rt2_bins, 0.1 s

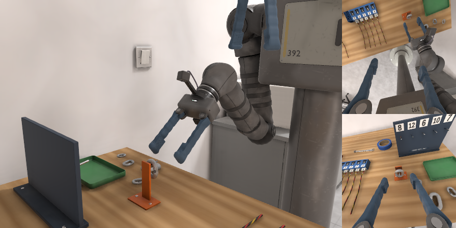R 469 -167 104, 79 3 -62, 3 -100 0, 67. L 337 -45 347, 0 0 -100, -45 -89 0, 124. Camera 906 288 342, -68 -69 -23, -72 70 1

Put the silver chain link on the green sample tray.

0 129 128 127 128 128 128 117 128 128 128 128 128 128 0
